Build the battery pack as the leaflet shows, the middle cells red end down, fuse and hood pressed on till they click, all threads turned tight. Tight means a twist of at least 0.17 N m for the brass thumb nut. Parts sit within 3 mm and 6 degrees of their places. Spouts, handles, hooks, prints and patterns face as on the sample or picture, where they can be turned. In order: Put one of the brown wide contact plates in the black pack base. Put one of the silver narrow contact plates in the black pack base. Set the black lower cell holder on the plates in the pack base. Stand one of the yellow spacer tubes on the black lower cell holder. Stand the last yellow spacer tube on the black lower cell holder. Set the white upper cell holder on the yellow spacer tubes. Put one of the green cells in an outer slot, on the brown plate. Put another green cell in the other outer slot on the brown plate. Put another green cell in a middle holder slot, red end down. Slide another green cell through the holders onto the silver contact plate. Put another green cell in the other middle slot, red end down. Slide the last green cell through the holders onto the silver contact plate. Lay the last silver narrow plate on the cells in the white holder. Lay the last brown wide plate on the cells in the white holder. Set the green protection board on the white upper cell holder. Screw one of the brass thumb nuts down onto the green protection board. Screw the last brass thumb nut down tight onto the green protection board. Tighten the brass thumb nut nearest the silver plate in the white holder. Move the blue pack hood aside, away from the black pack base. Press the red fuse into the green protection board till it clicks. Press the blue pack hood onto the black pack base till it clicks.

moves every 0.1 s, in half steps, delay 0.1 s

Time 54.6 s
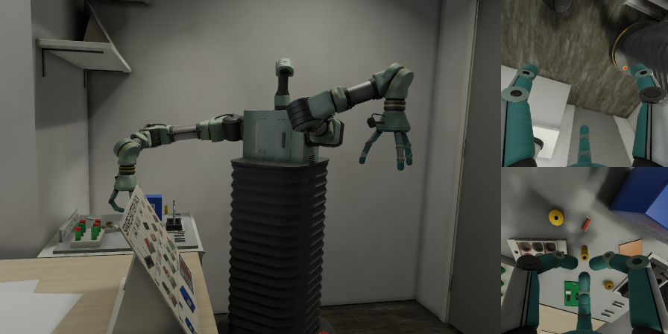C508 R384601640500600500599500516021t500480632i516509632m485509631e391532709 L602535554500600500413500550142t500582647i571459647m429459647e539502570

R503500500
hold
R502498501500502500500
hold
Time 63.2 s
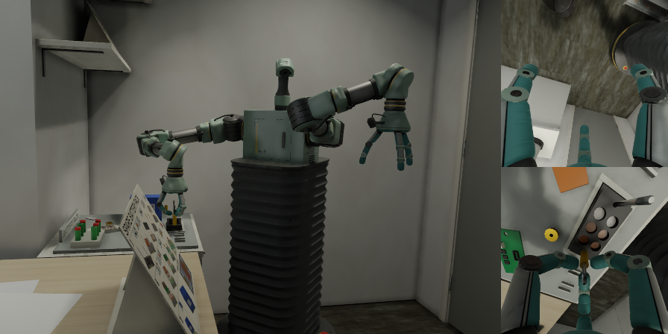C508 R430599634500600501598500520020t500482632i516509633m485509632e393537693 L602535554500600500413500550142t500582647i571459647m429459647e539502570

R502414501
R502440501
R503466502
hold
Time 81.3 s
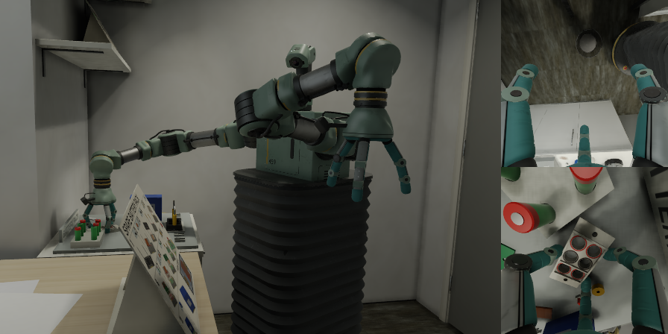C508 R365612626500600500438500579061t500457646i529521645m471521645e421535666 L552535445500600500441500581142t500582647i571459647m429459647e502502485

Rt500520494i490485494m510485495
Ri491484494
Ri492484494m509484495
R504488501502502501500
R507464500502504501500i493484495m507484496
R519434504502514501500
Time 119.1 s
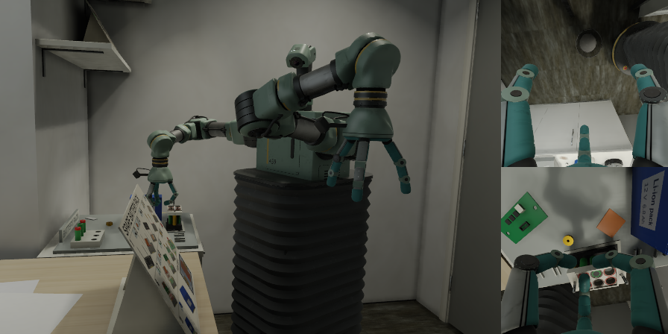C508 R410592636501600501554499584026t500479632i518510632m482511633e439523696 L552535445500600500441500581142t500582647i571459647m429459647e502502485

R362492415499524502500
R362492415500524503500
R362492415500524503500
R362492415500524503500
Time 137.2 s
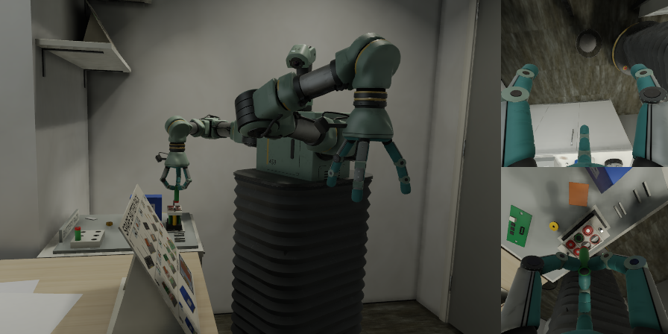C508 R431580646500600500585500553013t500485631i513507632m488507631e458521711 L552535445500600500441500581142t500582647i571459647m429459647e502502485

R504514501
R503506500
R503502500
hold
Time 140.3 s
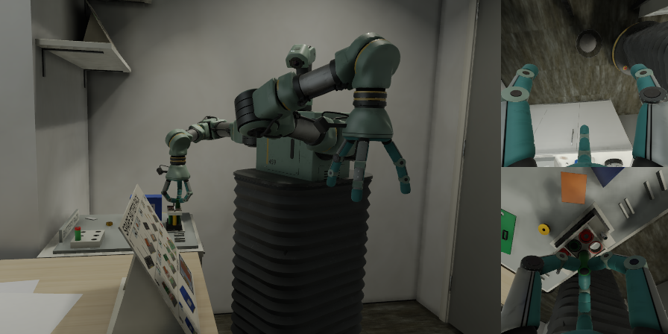C508 R431592646501600500585499553013t500485632i513507632m488507631e456522710 L552535445500600500441500581142t500582647i571459647m429459647e502502485

R503522500
hold
hold
R503498500t500507495i491493493m509493493
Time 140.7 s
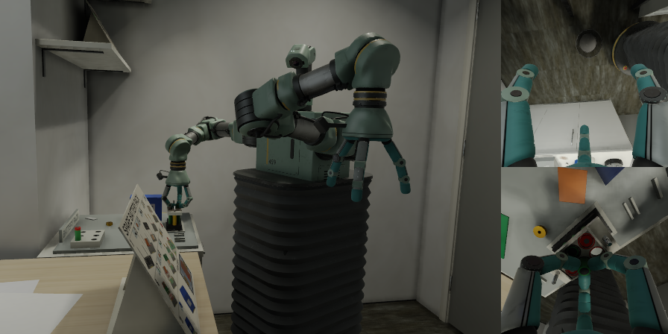C508 R431596646501600500585499553013t500485632i513507632m488507631e456522710 L552535445500600500441500581142t500582647i571459647m429459647e502502485

Rt500503499i497497498m503498498
Rt500499500i501500500m499500500
Rt500498500i502501500m498501500
Rt500498500i501501500m498501500
hold
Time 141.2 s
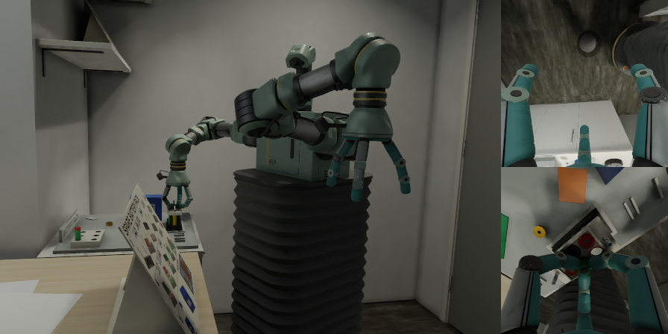C508 R431596646501600500585499553017t500483632i515507632m486508632e455522710 L552535445500600500441500581142t500582647i571459647m429459647e502502485

hold
Ri501501500m499501500
hold
Ri501501500
hold
Rt500499501m499501501
hold
R500486497t500497500i503502500m497502500
R495464494m498501500
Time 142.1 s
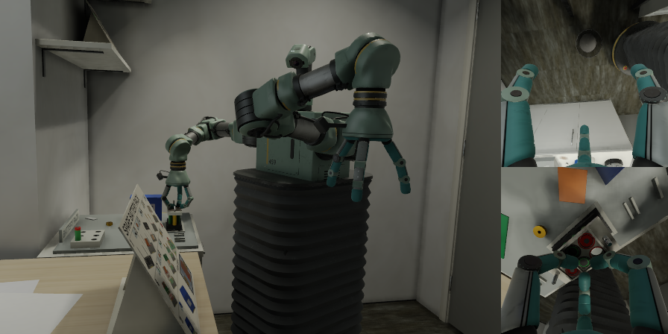C508 R431596646501600500585499553021t500482633i516509632m484509632e455522710 L552535445500600500441500581142t500582647i571459647m429459647e502502485

R478450479t500498500m498501500
R457454458
R429470432
R402486407500502500500
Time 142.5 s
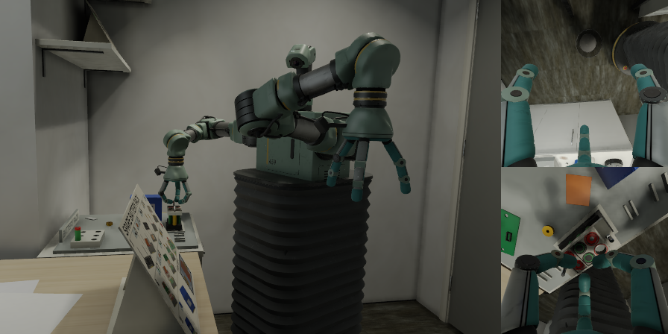C508 R428591643501600500585499553026t500479633i519510632m482510632e453521708 L552535445500600500441500581142t500582647i571459647m429459647e502502485

R382496390e382490387 Le500500500
R374500381499504502500e383486373
R373500379
R373498379500504503500
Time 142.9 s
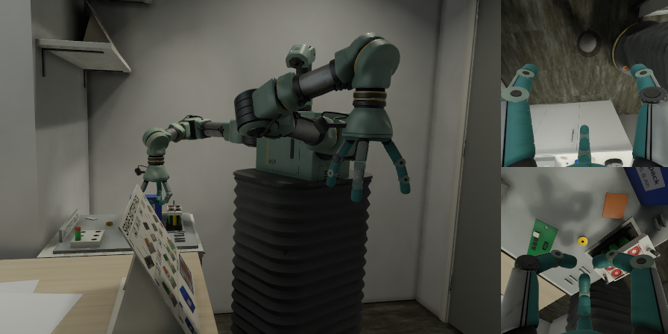C508 R411590628501600500586499552026t500479633i519511632m482511633e436520693 L552535445500600500441500581142t500582647i571459647m429459647e502502485

R375500380
R373500379
R371500379499502502500
R371500379498504503500
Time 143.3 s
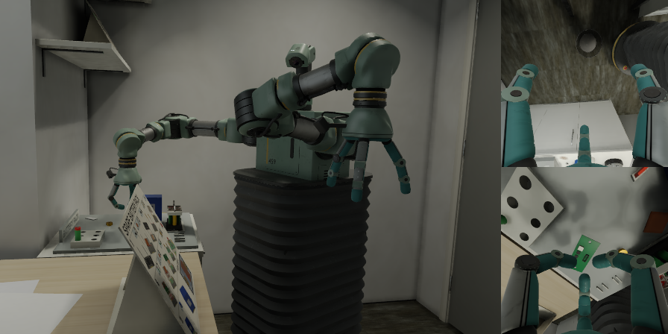C508 R388590606501600501586499550026t500479633i519511632m482511633e419519664 L552535445500600500441500581142t500582647i571459647m429459647e502502485

R377502384
R386502392
R407506411500502503500
R432514434
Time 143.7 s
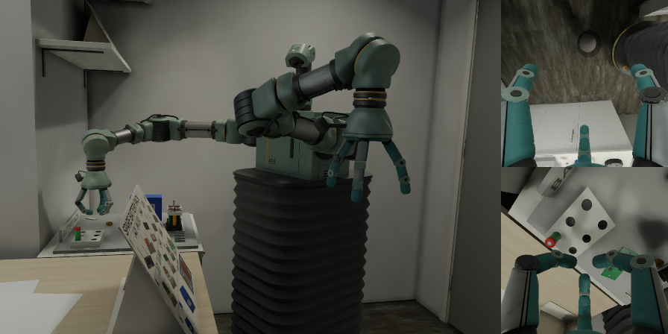C508 R370591590501600500587499549026t500479633i519511632m482511633e414520645 L552535445500600500441500581142t500582647i571459647m429459647e502502485

R459522462
R480520483
R494514495
R500508500
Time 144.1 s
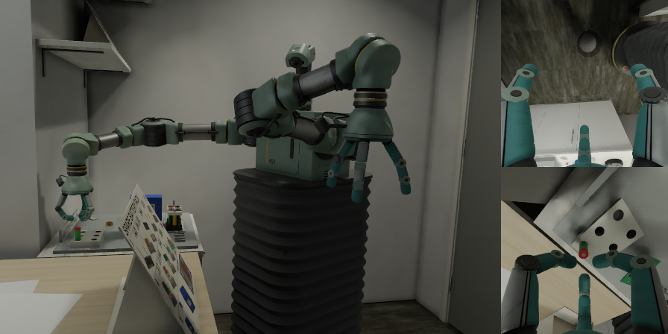C508 R361594581500600500587499548026t500479633i519511632m482511633e413523628 L552535445500600500441500581142t500582647i571459647m429459647e502501485

R502504501
hold
hold
hold
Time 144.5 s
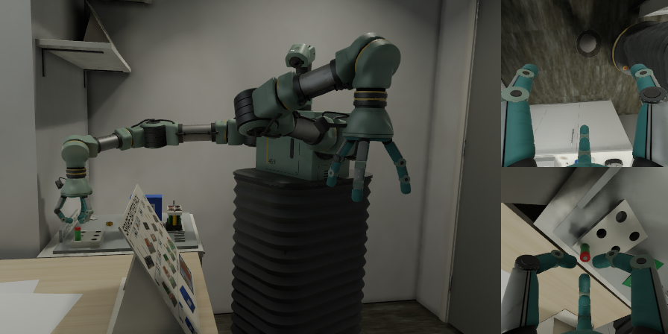C508 R360595581500600500587500548026t500479633i519511632m482511633e413524627 L552535445500600500441500581142t500582647i571459647m429459647e502501485

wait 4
R505496504
hold
hold
hold
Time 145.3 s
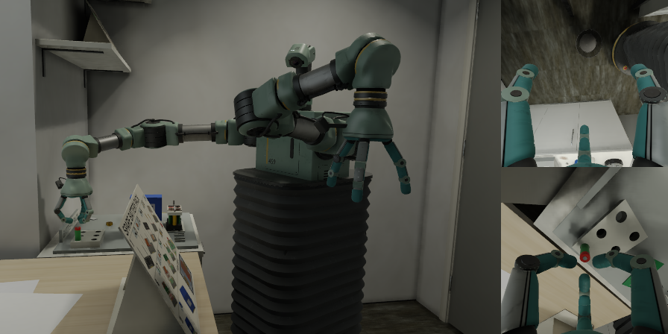C508 R360595581500600500587500548026t500479633i519511632m482511633e413524627 L552535445500600500441500581142t500582647i571459647m429459647e502501485

hold
R503514502
R502530504
R504540505
R505536504t500505500i497498500m504498500
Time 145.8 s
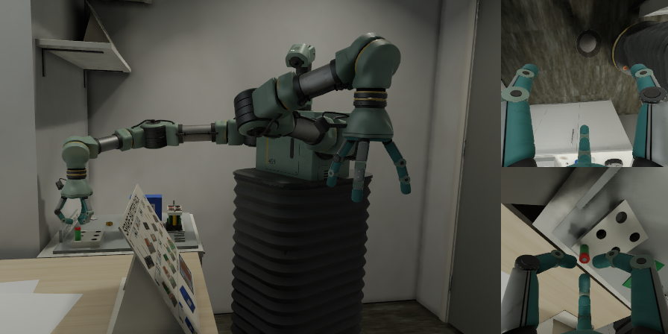C508 R360598582500600500588500548026t500479633i519511632m482511633e413526627 L552535445500600500441500581142t500582647i571459647m429459647e502501485

R503524502t500506500i496498500
R503512502i496498500m504497500
R503504502t500504500i496498500m504497500
Rt500504500i496498500m504497500
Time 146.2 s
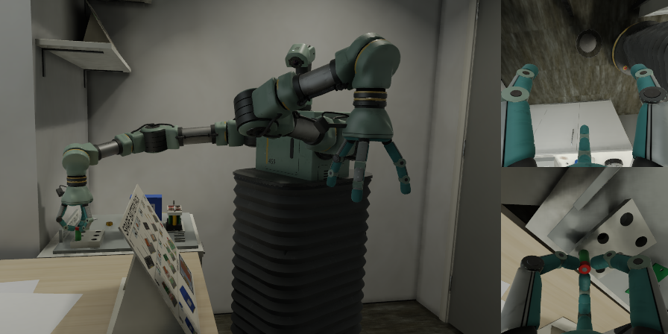C508 R360602582500600500587500548017t500484633i515509632m485508633e414528627 L552535445500600500441500581142t500582647i571459647m429459647e502501485

Rt500499500i499500500m501500500
Rt500503497i495497496m506497496
Rt500507494i489494492m511494491
Rt500511492i486492489m515492488
hold
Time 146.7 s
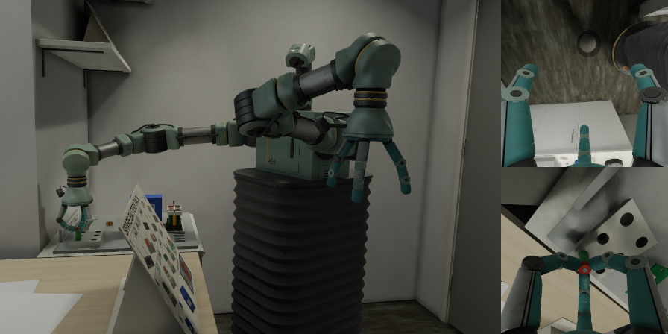C508 R360602582500600500587500548013t500486632i513507632m487507632e414528627 L552535445500600500441500581142t500582647i571459647m429459647e502501485

Rt500509494m514492490
R504488501
R504474501
R503458502
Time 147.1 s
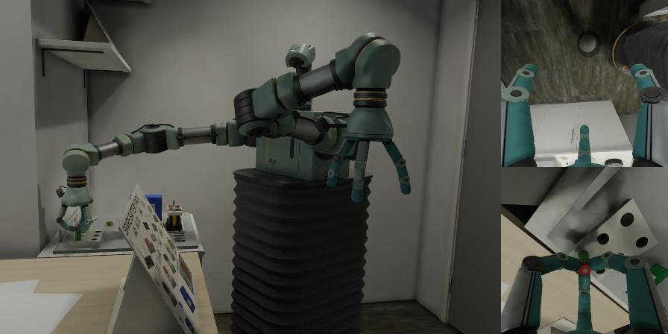C508 R360602582500600500587500548013t500486632i513507631m488507632e414528627 L552535445500600500441500581142t500582647i571459647m429459647e502501485

R503448502
R508438506
R516428515
R537430535498502499500
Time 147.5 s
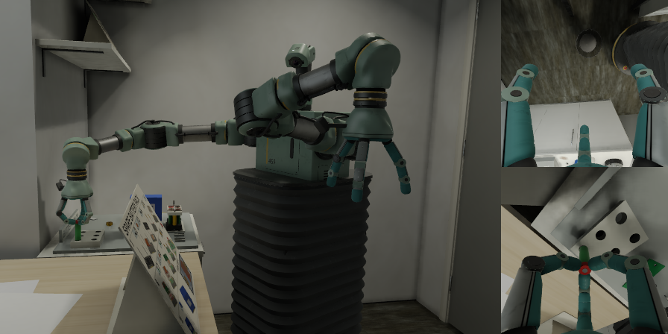C508 R360596582500600500587500549013t500486632i513507631m488507632e413524628 L552535445500600500441500581142t500582647i571459647m429459647e502501485

R563444562498504499500
R590462590500506500500
R609474611500506500500
R621480622500506500500
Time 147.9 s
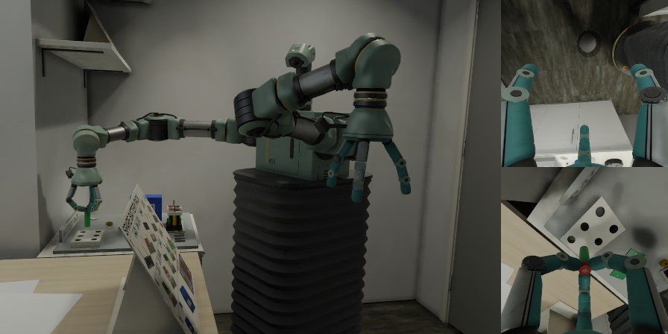C508 R368587589500600500588500547013t500486632i513507631m488507632e414518644 L552535445500600500441500581142t500582647i571459647m429459647e502501485

R626480626500506497500
R627482627500506497500
R626480626500506497500
R626482626501506498500
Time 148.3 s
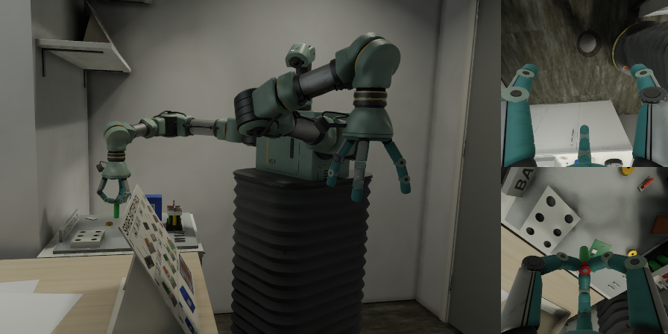C508 R387584609500600500590501544013t500486632i513507631m488507632e421517670 L552535445500600500441500581142t500582647i571459647m429459647e502501485

R627482627501506498500
R627482627501506498500
R626480626501506498500
R621482619501506498500
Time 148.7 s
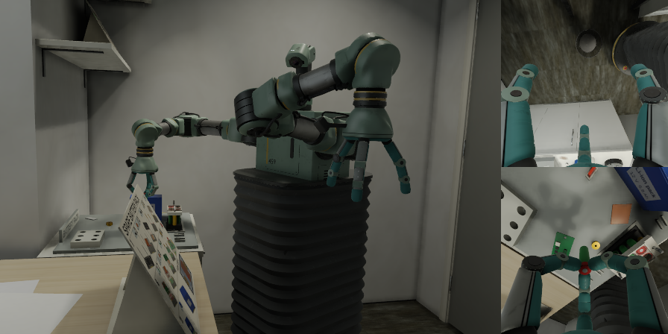C508 R406581629500600500591500541013t500486632i513507631m488507632e436518693 L552535445500600500441500581142t500582647i571459647m429459647e502502485

R612484611501506498500e624524597
R595492590e608526576
R570506567
R545516541
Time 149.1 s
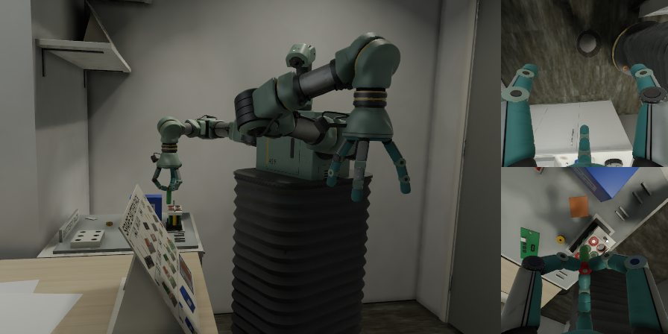C508 R426579648500600500593500538013t500486632i513507631m488507632e460523712 L552535445500600500441500581142t500582647i571459647m429459647e502502485

R524518521m513491489
R511514508
hold
R503504500500502500500
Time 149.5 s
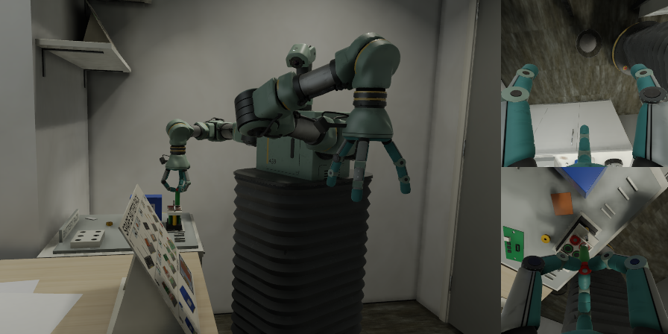C508 R430582652500600500593500538013t500486632i513507631m487507632e463524714 L552535445500600500441500581142t500582647i571459647m429459647e502502485

hold
hold
hold
hold
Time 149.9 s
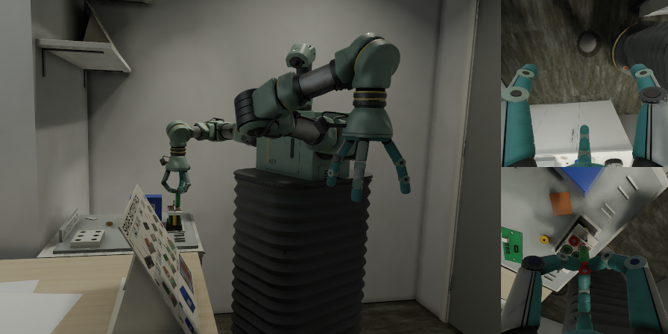C508 R430583652500600500593500537013t500486632i513507631m487507632e463524714 L552535445500600500441500581142t500582647i571459647m429459647e502502485

hold
hold
hold
R501496498
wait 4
R503498500
R503502500503500500500
R501504498
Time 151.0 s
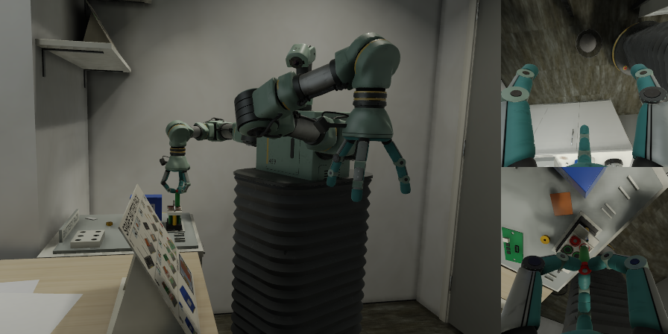C508 R429583652500600500593500537013t500486632i513507631m487507632e463524714 L552535445500600500441500581142t500582647i571459647m429459647e502502485

R501506498
R501506498503500500500
R503506500
R504506501
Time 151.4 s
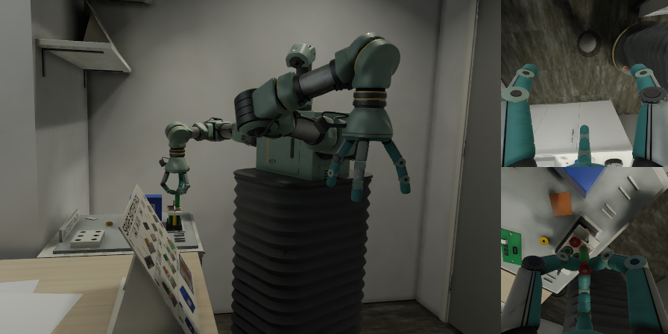C508 R429585652501600502593499537013t500486632i513507631m487507632e461524713 L552535445500600500441500581142t500582647i571459647m429459647e502502485

hold
hold
R503498500
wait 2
R503510500
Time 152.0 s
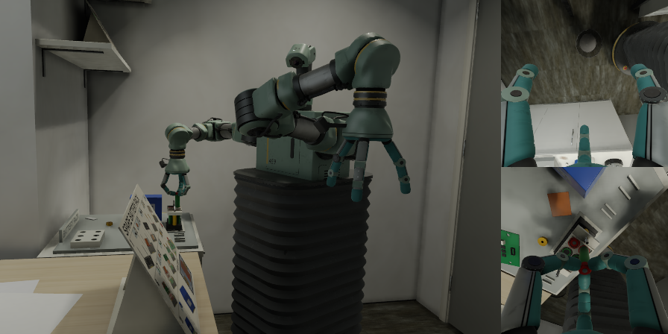C508 R429585652501600502593498537013t500486632i513507631m487507632e461524713 L552535445500600500441500581142t500582647i571459647m429459647e502502485

R503524500
R503538500
R503544500
R503542500
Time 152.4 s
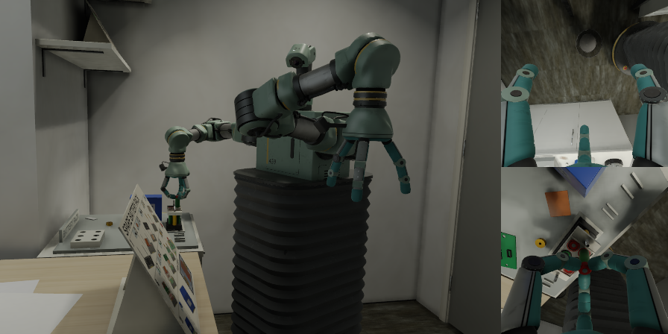C508 R429590652501600502593498537013t500486632i513507631m487507632e461524713 L552535445500600500441500581142t500582647i571459647m429459647e502502485

R503538500
R503524500
hold
R503504500
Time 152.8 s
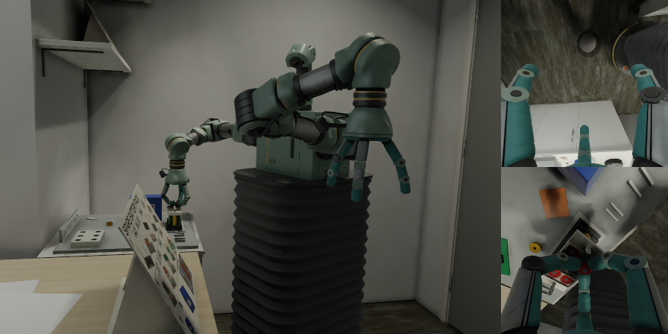C508 R429596652501600502593498537013t500486632i513507631m487507632e460524712 L552535445500600500441500581142t500582647i571459647m429459647e502502485

Rt500507496i490495493m510492492
Rt500502499i496498498m504497498
Rt500499500i501500500m500501500
Rt500498500i502501500m498502500
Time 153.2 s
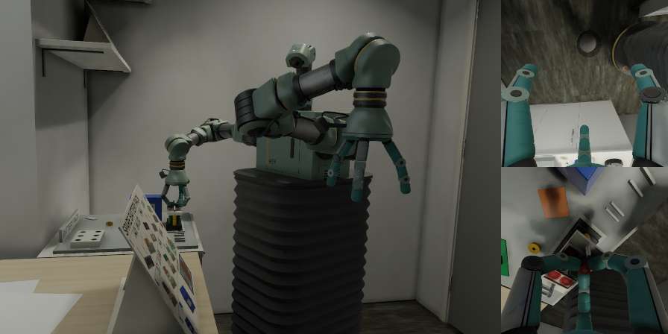C508 R429596652501600502593498537014t500485632i513507632m487506632e460524712 L552535445500600500441500581142t500582647i571459647m429459647e502502485

Rt500498500
hold
hold
Rt500499500i500501500m499501500
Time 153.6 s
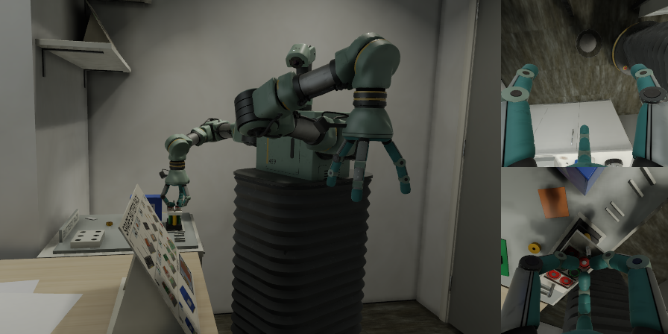C508 R429596652501600502593498537019t500483632i515508632m485509632e460524712 L552535445500600500441500581142t500582647i571459647m429459647e502502485

Ri501501501
Rt500499500
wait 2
R502478501499500502500
R502456501
R503434500496500502500e514502508
R503426500e509504504
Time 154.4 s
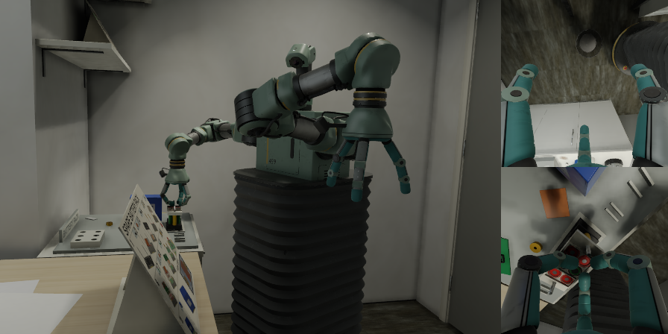C508 R429594652501600502593499537020t500482632i516509632m484509632e461524713 L552535445500600500441500581142t500582647i571459647m429459647e502502485

R503442500
R503464500
hold
hold
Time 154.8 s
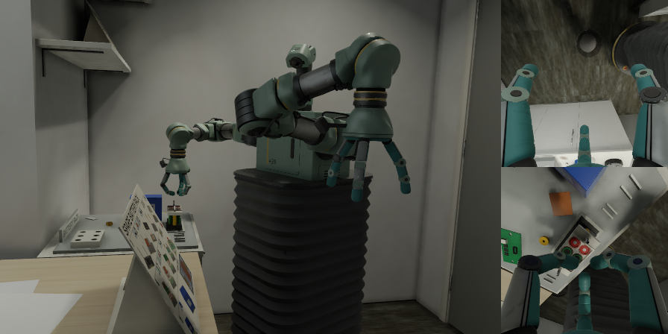C508 R429585652500600500593500537020t500482632i516509632m484509632e463524714 L552535445500600500441500581142t500582647i571459647m429459647e502502485

hold
hold
B497497503
B491491509
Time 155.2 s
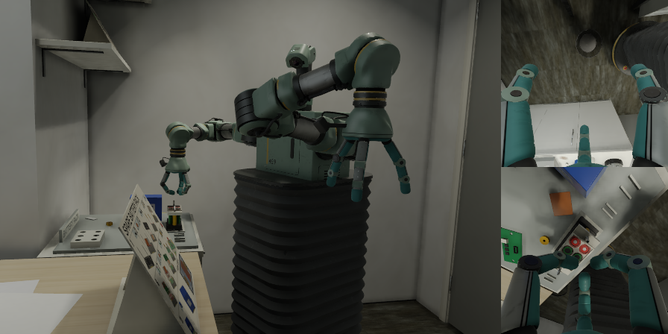C508 R429584651500600500593500537020t500482632i516509632m484509632e462524714 L552535445500600500441500581142t500582647i571459647m429459647e502502485

R503498502 B484483517
B477476524
B471469530
B466463536
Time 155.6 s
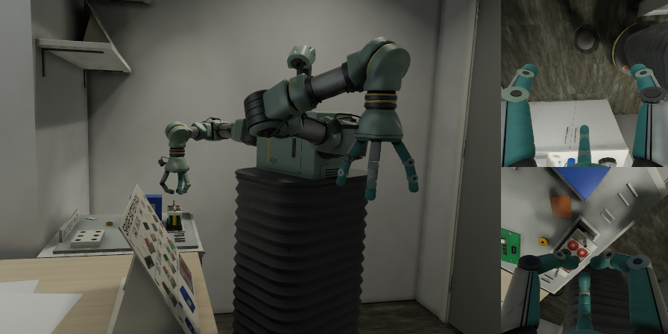C508 R428584655500600501591500542020t500482632i516509632m484509632e459524718 L561536455500600501437500578142t500582647i571459647m429459647e507501491

B462457541
B458453546
B454449549
B452446552
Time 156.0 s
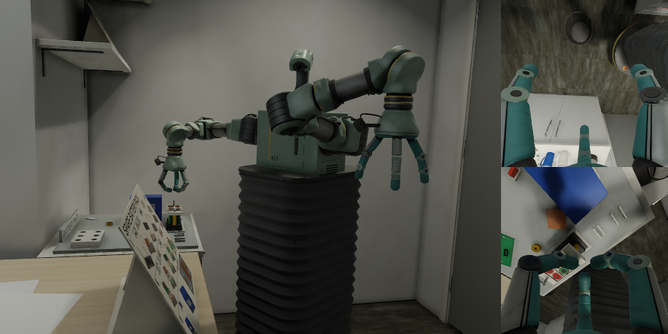C508 R424584664500600500585500552020t500482632i516509632m484509632e448524730 L579535481500600501428500570142t500582647i571459647m429459647e521502510

B451444554
B450443555
B450444554
B451445553
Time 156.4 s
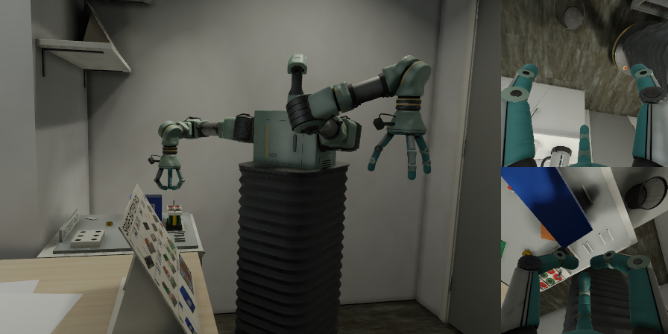C508 R415584677500600500575500566020t500482632i516509632m484509632e426524746 L600535523500600500418500557142t500582647i571459647m429459647e539502544

B453447551
B456450548
B459455544
B464460539
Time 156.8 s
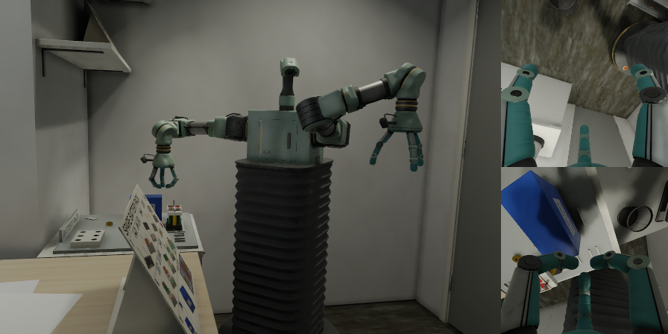C508 R408584685500600500567500574020t500482632i516509632m484509632e412524754 L609535554500600500411500546142t500582647i571459647m429459647e546502564

B468465534
B474472528
B480479521
B487486514
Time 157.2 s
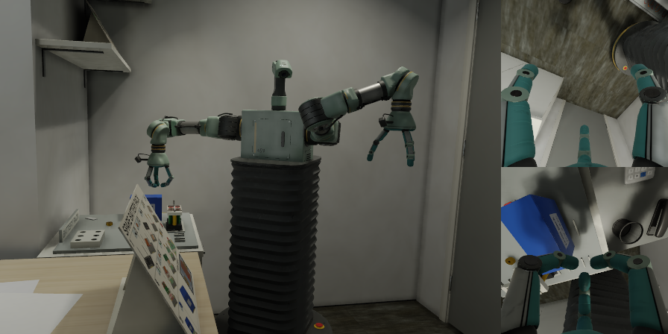C508 R402585690500600500560500580020t500482632i516509632m484509632e399524759 L614535578500600500407500538142t500582647i571459647m429459647e551502584

B494493507
hold
hold
hold
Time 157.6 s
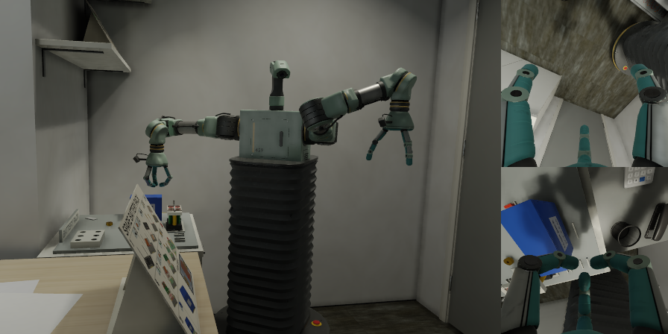C508 R401584690500600500558500581020t500482632i516509632m484509632e395524760 L615535582500600500407500536142t500582647i571459647m429459647e552502589

hold
hold
hold
hold
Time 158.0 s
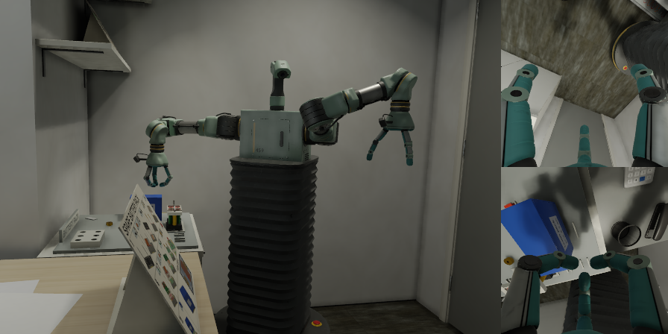C508 R401584691500600500559500581020t500482632i516509632m484509632e396524761 L616535582500600500407500536142t500582647i571459647m429459647e551502589

hold
hold
hold
hold
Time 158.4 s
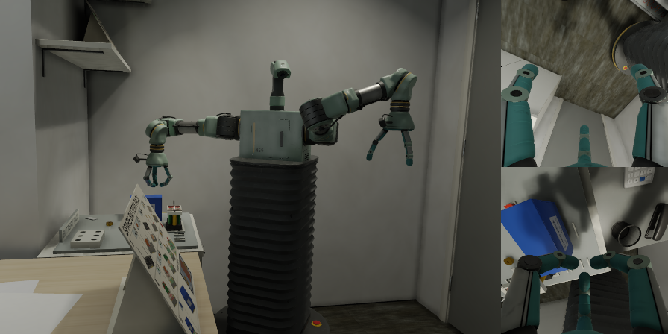C508 R401584690500600500559500581020t500482632i516509632m484509632e396524761 L615535582500600500407500536142t500582647i571459647m429459647e551502589

R491488498500514500500t500497500i502502500m498501500
R479480494500532500500t500489501i510506500m490506500
R459480485500562500500t500484504i515509505m485509506
R441490479500588500500t500486504
R427502474500608500500t500492504
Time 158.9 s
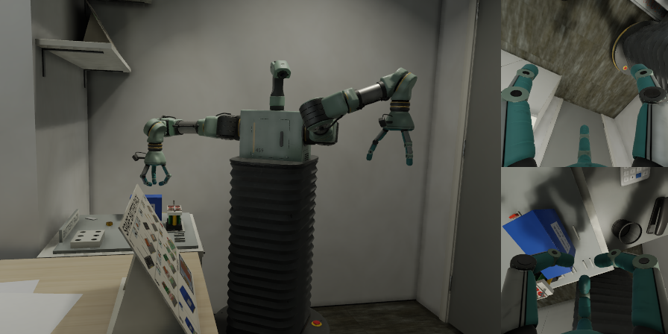C508 R397582689500600500573500568045t500469635i526515635m474515635e395524759 L615535582500600500407500536142t500582647i571459647m429459647e551502589

R419512472500620500500t500497502
R416514472499624502500e483500460
R414516471500626503500m499500500e481500458
R414514471500626503500e481498456
